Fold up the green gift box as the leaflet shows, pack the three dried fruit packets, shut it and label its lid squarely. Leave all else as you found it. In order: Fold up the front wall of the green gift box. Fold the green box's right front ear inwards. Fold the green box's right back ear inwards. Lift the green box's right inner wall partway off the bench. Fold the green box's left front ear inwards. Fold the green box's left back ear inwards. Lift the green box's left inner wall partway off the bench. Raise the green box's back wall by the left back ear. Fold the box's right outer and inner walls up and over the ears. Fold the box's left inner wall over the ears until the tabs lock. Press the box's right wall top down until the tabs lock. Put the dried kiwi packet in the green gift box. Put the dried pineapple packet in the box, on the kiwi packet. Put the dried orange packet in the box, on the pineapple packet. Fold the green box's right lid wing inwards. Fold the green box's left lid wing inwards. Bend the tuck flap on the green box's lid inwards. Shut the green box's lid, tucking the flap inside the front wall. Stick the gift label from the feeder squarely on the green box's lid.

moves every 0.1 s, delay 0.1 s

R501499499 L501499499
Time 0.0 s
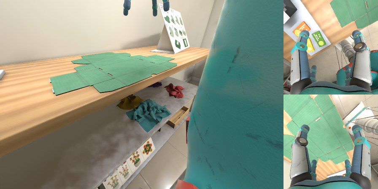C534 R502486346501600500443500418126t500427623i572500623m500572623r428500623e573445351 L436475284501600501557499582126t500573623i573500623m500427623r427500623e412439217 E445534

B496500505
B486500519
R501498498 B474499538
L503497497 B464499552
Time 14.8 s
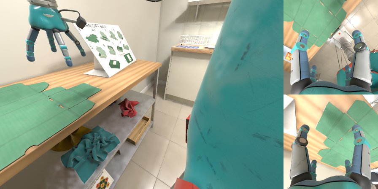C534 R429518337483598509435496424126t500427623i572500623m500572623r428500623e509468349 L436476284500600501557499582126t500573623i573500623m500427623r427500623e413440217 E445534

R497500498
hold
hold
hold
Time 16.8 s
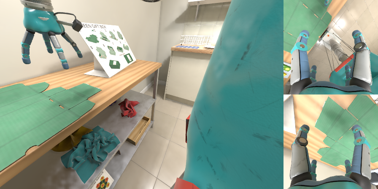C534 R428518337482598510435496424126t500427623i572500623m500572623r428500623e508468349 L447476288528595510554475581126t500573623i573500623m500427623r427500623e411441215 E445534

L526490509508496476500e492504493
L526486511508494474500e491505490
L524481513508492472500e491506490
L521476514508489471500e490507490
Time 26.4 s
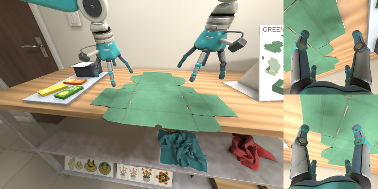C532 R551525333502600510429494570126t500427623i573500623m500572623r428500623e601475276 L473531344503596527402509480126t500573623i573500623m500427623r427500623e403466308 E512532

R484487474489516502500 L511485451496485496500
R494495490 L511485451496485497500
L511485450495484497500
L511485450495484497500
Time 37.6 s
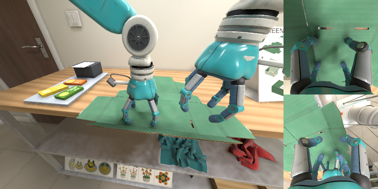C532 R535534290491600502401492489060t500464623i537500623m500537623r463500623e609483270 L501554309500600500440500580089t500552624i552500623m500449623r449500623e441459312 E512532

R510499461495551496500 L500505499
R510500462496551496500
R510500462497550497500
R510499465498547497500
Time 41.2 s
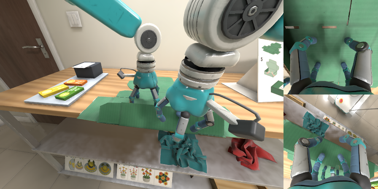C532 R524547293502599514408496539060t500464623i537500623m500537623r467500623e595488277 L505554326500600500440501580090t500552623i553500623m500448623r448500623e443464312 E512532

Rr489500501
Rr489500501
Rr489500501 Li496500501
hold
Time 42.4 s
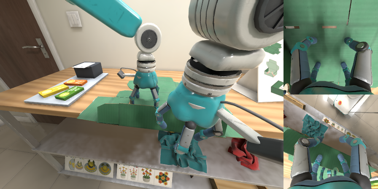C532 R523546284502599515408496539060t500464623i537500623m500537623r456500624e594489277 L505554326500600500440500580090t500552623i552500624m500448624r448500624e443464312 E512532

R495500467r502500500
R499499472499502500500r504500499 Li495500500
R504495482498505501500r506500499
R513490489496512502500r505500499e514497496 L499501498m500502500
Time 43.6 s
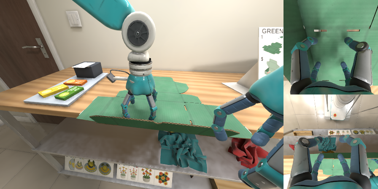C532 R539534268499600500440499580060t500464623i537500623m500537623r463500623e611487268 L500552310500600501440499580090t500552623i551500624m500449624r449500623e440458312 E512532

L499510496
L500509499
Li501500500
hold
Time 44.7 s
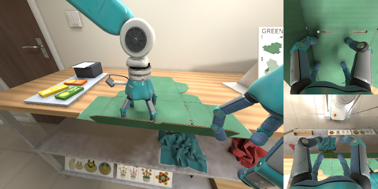C532 R539534268499600500440499580060t500464623i537500623m500537623r463500623e611487268 L500554310500600500440500580090t500552623i552500623m500448623r449500623e440458312 E512532

hold
R501518502 L499505499
R501534504 L500506499
R501531506
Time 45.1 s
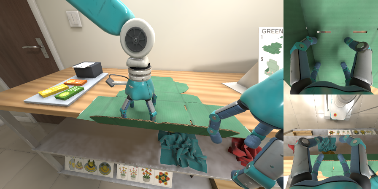C532 R539542269500600500440500580060t500464623i537500623m500537623r463500623e612491266 L500554310500600500440500580090t500552623i552500623m500448623r449500623e441458312 E512532

R501518509 Lr497500501
R502507517
R504500525500498500500
R506496525500487500500
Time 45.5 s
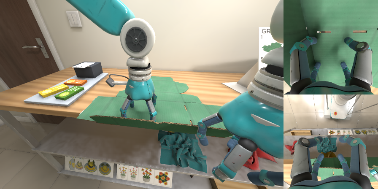C532 R540547276500600500439500579060t500464623i537500623m500537623r463500623e612493266 L500554310500600500440500580090t500552623i552500623m500448623r449500623e441459312 E512532

R508495522500473500500 Lr496500500
R508495519501460500500 Li500500501
R508497517501452500500
R505498517501448500500
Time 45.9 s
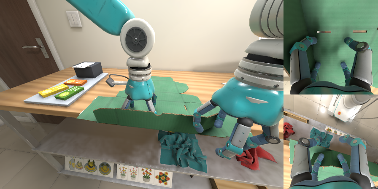C532 R544545285500600500406499535060t500464623i537500623m500537623r464500623e614487266 L500554310500600500440500580090t500552623i552500623m500448623r449500623e441459312 E512532

R502498518500447500500
R497498518500447500500 Lr495500500
R494498516501447500500 Li499500501
R492499514501448500500
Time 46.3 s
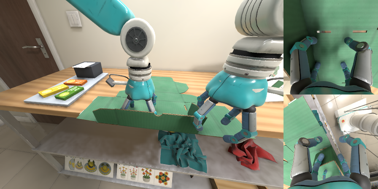C532 R543545292499600500409499458060t500464623i537500623m500537623r464500623e612483269 L500554310500600500440500580090t500552623i552500623m500448623r449500623e441459312 E512532

R491499512501448500500r498500500
R489499510501447500500 Lr495500500
R488498508501447500500
R487499505501448500500
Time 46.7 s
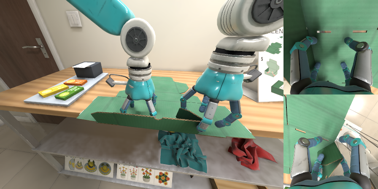C532 R539545297499600500467500406061t500464623i537500623m500538623r463500623e606480272 L500554310500600500440500580090t500552623i552500623m500448623r449500623e441459312 E512532

R488499502501452500500m500499500 Lr495500500
R492499501500470500500m500498500
R498499500500489500500 Lr495500500
R500499500m500497500 Lr495500500
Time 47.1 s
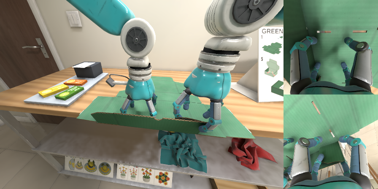C532 R535545297499600500512500401062t500464623i537500623m500539623r463500623e603479274 L500554310500600500440500580090t500552623i552500623m500448623r448500623e441459312 E512532

hold
R501496500500503500500m500496500
R507481500500516500500e506487498 Lr496500500
R512467501500530501500m500496499
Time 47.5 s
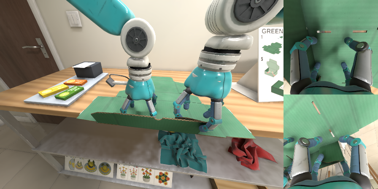C532 R536542297499600500502500400061t500464623i537500623m500538624r463500623e604477274 L500554310500600500440500580090t500552623i552500623m500448623r447500623e441459312 E512532

R514471505500532505500m500496499
R516484510500529509500m500498499r501500500 Lr497500500
R520493519499531516500m500501500
R523498525498535523500
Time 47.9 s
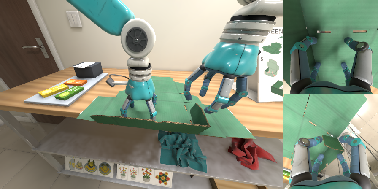C532 R543533302485599503456496410058t500464623i537500623m500535623r463500623e615475267 L500554310500600500440500580090t500552623i552500623m500448623r447500623e441459312 E512532

R525499528496536526500
R525499529493535526500 L499506499501500500500
R524499529490534527500m500501500 L499506498504500500500r498500500
R525500528487532528500 L499506497508500499500
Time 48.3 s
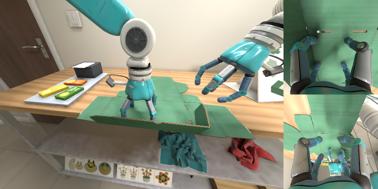C532 R553533315451587511424464447059t500464623i537500623m500536623r463500623e627484254 L500554310500600502440498580090t500552623i552500623m500448623r447500623e441458312 E512532

R525500528484530528500 L499505497510500498500
R524501529483527528500e501522490 L499505497511500498500i498500501
R519508528483522525500e494523498 L499506497511500499500
R515517525485517521500e488525504 L500506498509500499500m500499501r499500501
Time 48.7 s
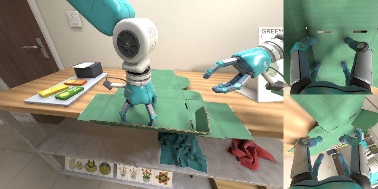C532 R563534327425564517434425492060t500464623i537500623m500537623r463500623e627494250 L500554309502598518440487579090t500552623i552500623m500448623r447500623e444454311 E512532

R506530522491510513500 L500506499505500499500
R498538520
R488526513
R480509506500500500500 Lr499500500
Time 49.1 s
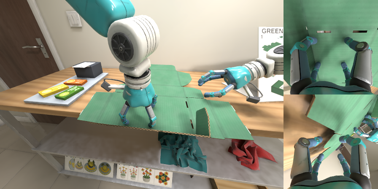C532 R563546335420556519443418504060t500464623i537500623m500537623r463500623e620502254 L500553309503598522440484579090t500552623i552500623m500448623r447500623e445454311 E512532

R477500503 Lr499500500
R478498503 Lr501500500
R485495502 L500507501497500501500
R492490501 L500507502493500501500
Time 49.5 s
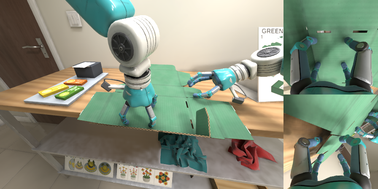C532 R553547336420556519443418504060t500464623i537500623m500537623r463500623e615504258 L500554309503598520440486579090t500552623i552500623m500448624r447500623e444454311 E512532

R492484501e503489503 L500507502491500501500m500498500e498507502
R487480502 L500507502490500502500
R480481503 L500508502490500502500
R475485503t500502500 L499508501491500501500
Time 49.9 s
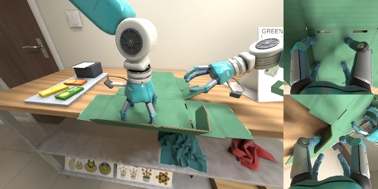C532 R548540337420557519443418504062t500461623i537500623m500537623r463500623e615500260 L500554310501600505440496580090t500552623i552500623m500448623r447500623e442456311 E512532

R471491503t500503500 L499507500495500501500r501500501
R471498504
R473506503t500503500 Lm500499500
R476512503 Lr502500501
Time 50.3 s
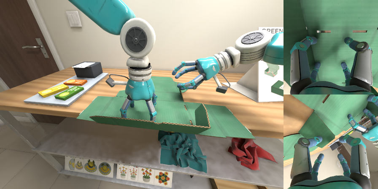C532 R536539339420557519443418504060t500463623i537500623m500537623r463500623e610500264 L500554310500600501440500580091t500552623i552500623m500448623r448500623e441457312 E512532

R481515503
R487515502 L499507499500500500500r502500500
R493513501
R496509500 Li497500500
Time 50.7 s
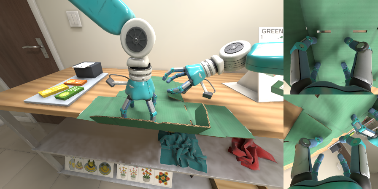C532 R529545340420556519443418504058t500465623i537500623m500537623r463500623e604504266 L500554310500600500440500580091t500552623i552500623m500448623r448500623e441458312 E512532

R498504500t500499500
R502498500
R514482498t500498500e514487498 Li497500501
R526466496 Lm500500499r503500501
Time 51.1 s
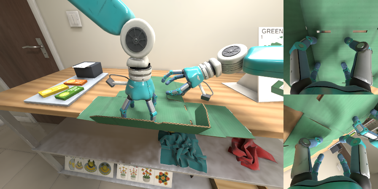C532 R531544339420556519443418504059t500464623i537500623m500537623r463500623e606503265 L500554310501600500440500580091t500552623i552500623m500448623r448500623e441458312 E512532

R530461494 Lm500500499
R529466490 Lm500501500
R528478480 Lm500500501
R527490469 Li496500502
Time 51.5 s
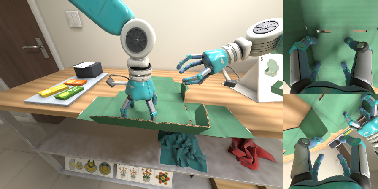C532 R544530334420557519443418504060t500463623i537500623m500537623r463500623e619496259 L500554310500600500440500580090t500552623i553500623m500448623r448500623e441458312 E512532

R527497461e533496465
R528499457e533493461
R529500456
R529500456 Li495500501
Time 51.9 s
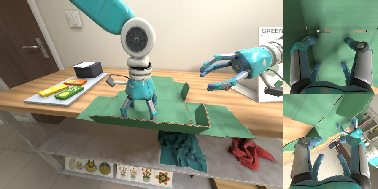C532 R555529318420557519443418504060t500463623i537500623m500537623r463500623e630493247 L500554310500600500440500580090t500552623i552500623m500448623r448500623e441457312 E512532

R528501456
R528501456 Lr503500501
R526504458499500500500
R521510460e512486461
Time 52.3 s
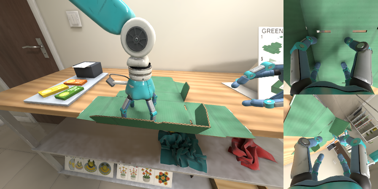C532 R569531297420557520443418504060t500463623i537500623m500537623r463500623e642489222 L500554310500600500440500580090t500552623i552500623m500448623r448500623e441458312 E512532

R513522464
R505532470 Lr504500500
R497536479
R493536488
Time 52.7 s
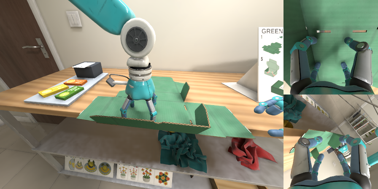C532 R572543283420557519443418504060t500463623i537500623m500537623r463500623e643490211 L500554310500600500440500580090t500552623i552500623m500448623r448500623e441458312 E512532

R491530497
R492523505 Li494500500
R495512514
R497503520
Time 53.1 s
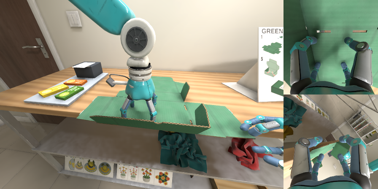C532 R568554285420556519443418504060t500463623i537500623m500537623r463500623e640498214 L500554310500600500440500580090t500552623i552500623m500448623r448500623e441458312 E512532

R499497519e497501516 Li494500501
R500492516
R499482511
R497471505 Li493500501
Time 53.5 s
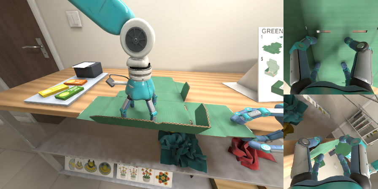C532 R568550292420557519443418504060t500463623i537500623m500537623r463500623e640498219 L500554310500600500440500580090t500552623i553500623m500448623r448500623e441458312 E512532

R492460502 Lm500501500
R485454503
R477454504t500501500 Lr505500501
R470457504e499481519
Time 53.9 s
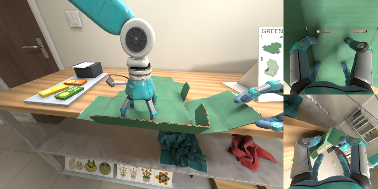C532 R562532293420557519443418504062t500462623i537500623m500537623r463500623e641489222 L500554310500600500440500580090t500552623i552500623m500448623r448500623e441458312 E512532

R466465504t500502500e497485522
R465473504t500503499e494491524 Lm500501501
R471481504e494495521 Li492500502
R481488502t500503499
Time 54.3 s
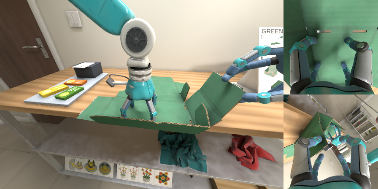C532 R548520295420557519443418504061t500463623i537500623m500537623r463500623e639484232 L500554310500600500440500580090t500552623i552500623m500448623r448500623e441458312 E512532

R498496497
R514502492t500502500
R524506486500499499500 Li492500501
R526507481501499497500
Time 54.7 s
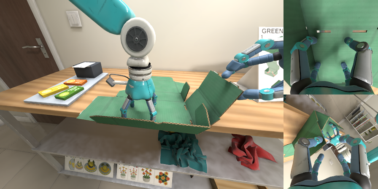C532 R552520292420558519442419504059t500464623i537500623m500537623r463500623e641483227 L500554310500600500440500580090t500552623i552500623m500448623r448500623e441458312 E512532

R520507471503497490500 Lr506500500
R512507464503495484500
R506504476502497488500t500499500
R502501492501499495500
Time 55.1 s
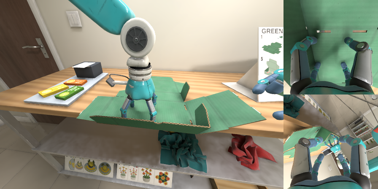C532 R558524280430569518429429498059t500465623i537500623m500537623r463500623e644475218 L500554310500600500440500580090t500552623i552500623m500448623r449500623e441458312 E512532

hold
Rt500499500
R497499502500498498500t500495500i504500500m500504500r496500500 L499503499t500496500i492500500m500504500r507500501
R482502514503491487500t500487500i513500500m500513500r487500500 L499483499t500488500i488500500m500511500r513500501
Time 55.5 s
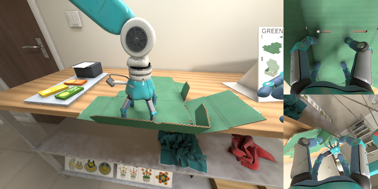C532 R558524280432571517428431497062t500463623i538500623m500537623r463500623e644475219 L500554310500600500440500580089t500551623i551500624m500449623r450500623e441458312 E512532

R465505528507484474500t500486500i514500500m500514500r485500500e474509579 L499461499500499500500m500511500r512500500e492473496
R457505535507479469500m500511500r489500500e456503596 L498451499500497500500t500492500m500511500r505500500e490466494
R456505534505478468500e441495593 L496456493500492500500t500496500i495500500m500505500r505500500e488469493
R456505532503476469500 L489470482500478500500t500499500i499500500m500501500r502500500e488474493
